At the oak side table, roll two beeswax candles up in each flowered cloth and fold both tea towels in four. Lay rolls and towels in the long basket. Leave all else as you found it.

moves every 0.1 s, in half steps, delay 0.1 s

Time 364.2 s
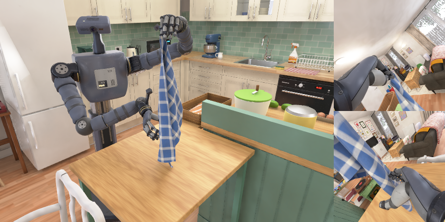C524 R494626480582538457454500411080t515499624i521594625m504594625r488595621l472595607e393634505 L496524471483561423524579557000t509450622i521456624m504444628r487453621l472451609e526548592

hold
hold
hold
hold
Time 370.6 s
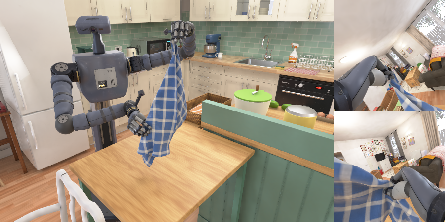C524 R477616464576542450464462415000t516535626i522549625m504550627r488547622l472549609e374618482 L509531497483561422523579557000t509449622i520456623m504444628r487453621l472451609e531561618

R471476484497474520500e437458463 L516524549e497520552
R472474485499474520500 L516526549
R474476486499474520500 L516528549500498500500
R475476488499474520500 L514530547
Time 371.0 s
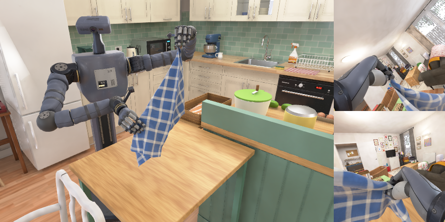C524 R472612461577551463485457411000t516535626i522549625m504550626r488547622l472549609e363611477 L512536507483560422523579557000t509449622i520456623m504444628r487453621l472451609e531565626

R476474489499474520500 L513530546500498500500
R475470488499474520500 L511534544
R475468488499474520500 L507536543
R473464489498474518500e451440489 L504538543500498500500
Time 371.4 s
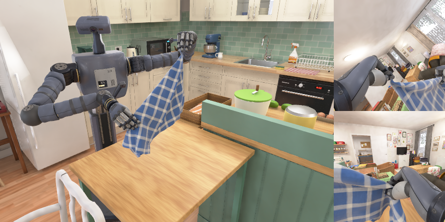C524 R466606459574563478510457410000t516535626i522549625m504549626r488547622l472549609e351601473 L515543517485560422522579557000t509449622i520456623m504444628r487453621l472451609e529570638

R471454492494474517500e448436491 L502540540
R468448495490474515500e451442497 L499544537501498501500
R470448498481482512500e465452500 L498546535501496501500
R476450498474488511500 L496546534501496499500
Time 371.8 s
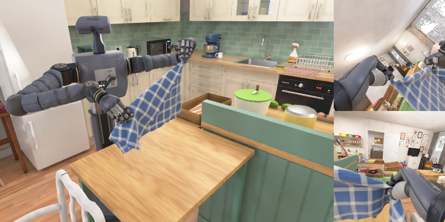C524 R460597458569572489533456417000t516535626i522549625m504549626r488547622l472549609e339588471 L516552526486560421521579557000t509449621i520457623m504444628r487453621l472451609e524574649

R482456501470494509500 L495548532
R484460504469498508500 L495550530500498500500
R487462504469500505500 L494550528501496501500
R489464505469500505500 L491550525501496501500
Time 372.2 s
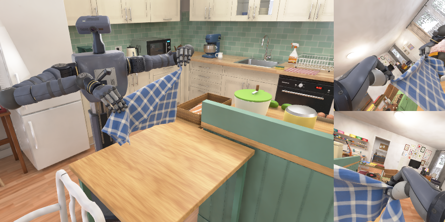C524 R455587458564573477542442430000t516535626i522549625m504549626r488547622l472549609e335582471 L515563533488560421520579558000t509449621i520457623m504444628r487453621l472451609e518577659

R490468504470500503500 L489546521500496500500e474516530
R490474504474502502500 L490540518e478520523
R494478503480502502500 L493532513500498500500e484516518
R497484503487502501500 L494524508e488512511
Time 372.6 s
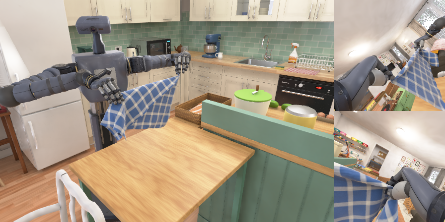C524 R452579458561568459543428446000t516535626i522549625m504549626r488547622l472549609e335579471 L513574538490560421518579558000t509449621i520458623m504444628r487453621l472451609e512581666

R499492501492500500500 L496512504
R499498501497500500500 L499502501
hold
hold
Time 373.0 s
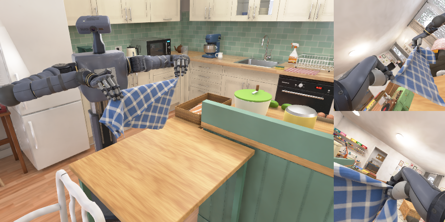C524 R452578459560566455544426449000t516535626i522549625m504549626r488547622l472549609e335579471 L512577539491560421518579558000t509449621i520458623m504444628r487453621l472451609e511582667

hold
hold
hold
hold
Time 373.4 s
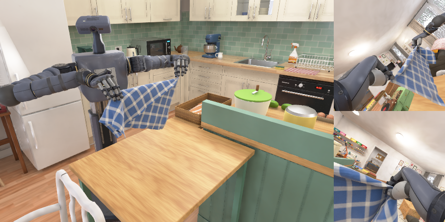C524 R452577459560566456544426449000t516535626i522549625m504549626r488547622l472549609e335579471 L512577539491560421517579558000t509449621i520458623m504444628r487453621l472451609e511582667

hold
hold
L500500500500498500500
hold
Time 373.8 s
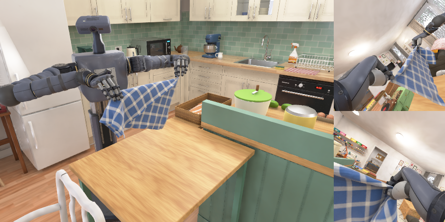C524 R452577459560566456544426449000t516535626i522549625m504549626r488547622l472549609e335579471 L512577539491560421517579559000t509449621i520458623m504444628r487453621l472451609e511582667

hold
hold
hold
hold
hold
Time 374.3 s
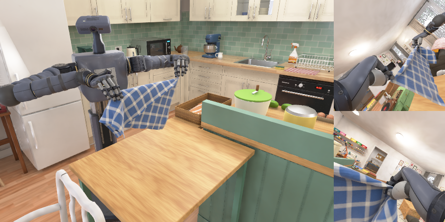C524 R452577459560566456544426449000t516535626i522549625m504549626r488547622l472549609e335579471 L512577539491560421517579559000t509449621i520458623m504444628r487453621l472451609e511582667

hold
hold
R500514497 L499512499504498499500
R499532496500498503500 L497528497509494497500
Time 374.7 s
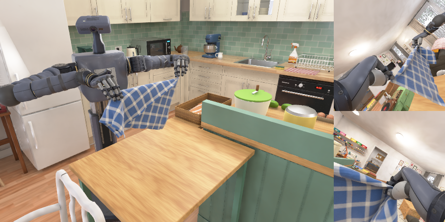C524 R452579458560566455544426449000t516535626i522549625m504549626r488547622l472549609e335580471 L512578539492561422517578560000t509449621i520458623m504444628r487453621l472451609e511581667

R499552493500498506500e494512503 L495544494513490499500
R500564492501498507500e494518503 L496554493516486499500
R503560492500498506500 L496552493516488499500
R505554490500498506500 L496546493513490499500
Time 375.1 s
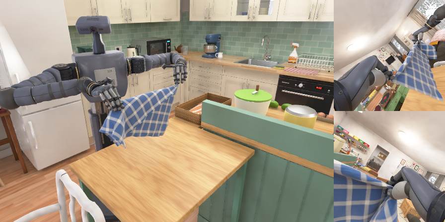C524 R452590457558569457547428449000t516535626i522549625m504549626r488547622l472549609e334582472 L512587538498569427513572568000t509449621i520458623m504444628r487453621l472451609e511577668

R505546490501496504500 L497540494510490499500e504460493
R503532492 L499530496507492499500
R503522494500498500500 L497520497506496500500
R502518496 L500518500504496502500
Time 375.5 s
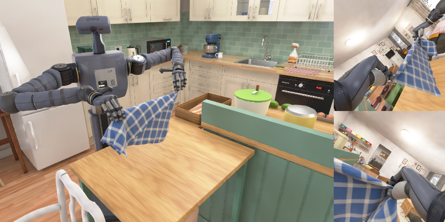C524 R453599455558570458550429450000t516535626i522549625m504549626r488547622l472549609e333588473 L511596536503574432509567574000t509449621i520458623m504444628r487453621l472451609e512566665

R502520496 L503518500503494500500
R503520494500498500500 L499518496504496499500e504432475
R503518494 L496518496506498500500e505448473
R503520492500498500500 L497520494506496500500e506460475
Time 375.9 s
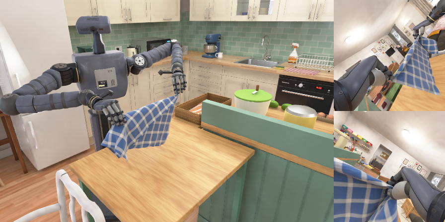C524 R454604454558570459551429451000t516535626i522549625m504549626r488547622l472549609e333590473 L511600536505576435507565576000t509449621i520458623m504444628r487453621l472451609e512553660

R510530485500496500500 L503530492506492500500e512458461
R518540478499494501500 L509540486508490500500e519456447
R522548471500494500500 L512546478510490499500e526466437
R527552464500492500500 L519550471510488499500e530478430
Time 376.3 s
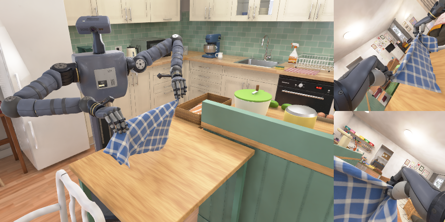C524 R457612449559570461553429453000t516535626i522549625m504549626r488547622l472549609e335594473 L513608533510579440502560580000t509449621i520458623m504444628r487453621l472451609e516545649

R531554463500492500500 L525550468508488500500e532490429
R531552466500494500500 L526546467507490502500
R531552468501496501500e531524501 L528546468506492500500
R531554466501496501500e532524502 L529546470503492500500
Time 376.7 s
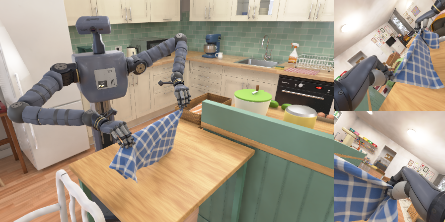C524 R463623442561571464555430455000t516535626i522549625m504549626r488547622l472549609e339599474 L518617526514582445496556583000t509449621i520458623m504444628r487453621l472451609e521544638

R531554466501496501500e537526504 L531546468501492501500
R532554467501498501500 L531544468501494501500
R534552466503498503500 L531542468501496499500
R534552466503498503500 L532542467501496499500
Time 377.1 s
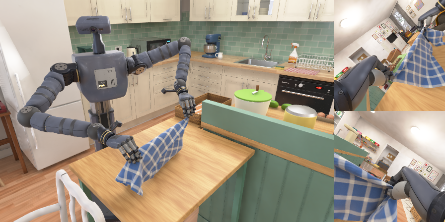C524 R471637434560573467558432455000t516535626i522549625m504549626r488547622l472549609e350606474 L525628518517583447491555583000t509449621i520458623m504444628r487453621l472451609e528549623

R532550467501498501500 L532542467500496500500
R532552467501496501500 L532542467500496500500
R532552464501496504500 L533540468500494500500
R534552466501498504500 L533540468500494500500
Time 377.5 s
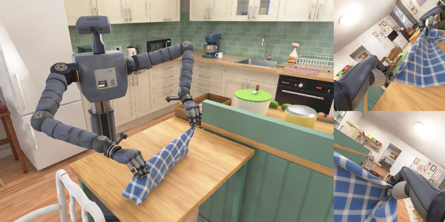C524 R478647427560574470560433456000t516535626i522549625m504549626r488547622l472549609e358612477 L532637511518583448489554583000t509449621i520458623m504444628r487453621l472451609e530554614

R532548467501498501500 L531540468500494500500e503516442
R529546470501498501500 L528536471500494500500e499512438
R522538474500498503500 L522530477e497508450
R515528481 L517522484500496500500e496502460
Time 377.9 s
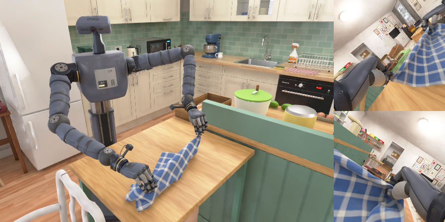C524 R485658420559576472562435457000t516535626i522549625m504549626r488547622l472549609e373619482 L538645504520584449485554583000t509449621i520458623m504444628r487453621l472451609e531558601

R510516488501500501500 L512512492e495500469
Rt502534485 L504502496
hold
hold
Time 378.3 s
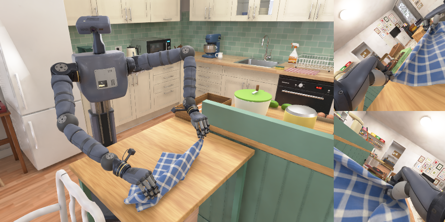C524 R487661418559576473563436456000t516535626i522549625m504549626r488547622l472549609e382620486 L540648502520584449484554582000t509449621i520458623m504444628r487453621l472451609e530558595

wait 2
R500500500t502533485r500501500
Rt501524490i498492496m501498497r499506501l499505501
Rt499505497i499508501m500511500r499513501l499512501
Rt499490499i499517501m500517500r500516500l500518500
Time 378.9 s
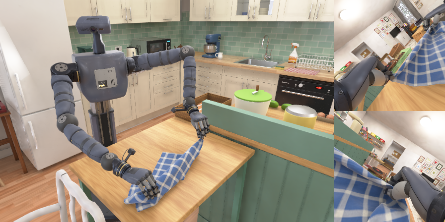C524 R487661418559576473563436456000t517535625i522550626m504549625r488548622l472550610e381620486 L540647502520584449484554583000t509449621i520458623m504444628r487453621l472451609e530558595

Rt498485500i499518499m500514499r500518500
Ri499514499m500512500r501511499l500510499
Rt500494500i500506499m500506500l501506499
Rt500499500
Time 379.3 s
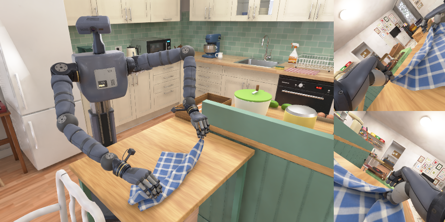C524 R487661418559576473563436456030t515524624i521569625m504568625r488569622l472569609e381620486 L540647502520584449484554583000t509449621i520458623m504444628r487453621l472451609e530558595

Rr500501500l501502500
hold
hold
hold
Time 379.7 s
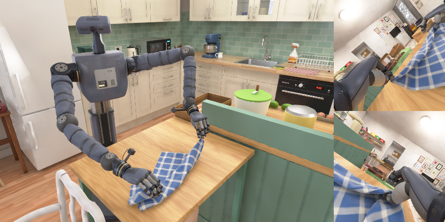C524 R487661418559576473563436456031t515524624i521570625m504570625r488570621l473572609e381620486 L540647502520584449484554583000t509449621i520458623m504444628r487453621l472451609e530558595

R496486504500500503500
R491474511501500504500 L501500501500502500500
R488466519504502507500 L499500501500504500500
R485464528505504509500 L499500501500504500500
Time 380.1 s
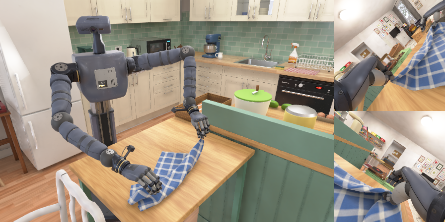C524 R485656420556578473565438455031t515524624i521570625m504570625r488570621l473572609e375612480 L540648502520584449485554583000t509449621i520458623m504444628r487453621l472451609e530558596

R485464534507506510500 L501498501500506500500
R490466542510508513500 L503498500499506501500e500500503
R494468549510510513500 L501498501499506501500
R497472552508510514500 L500498500500506500500
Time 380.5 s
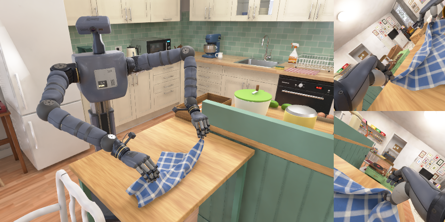C524 R483648429548584475566447447031t515524624i521570625m504570625r488570621l473572609e371593472 L540647502517584448489554583000t509449621i520458623m504444628r487453621l472451609e530559597

R503478555508510514500 L500500500500504500500
R505484558510512513500 L500500500500504500500e500498500
R507492560510514513500 L501500501500506503500e500498500
R507496560510514513500 L501498501500506503500e500498500
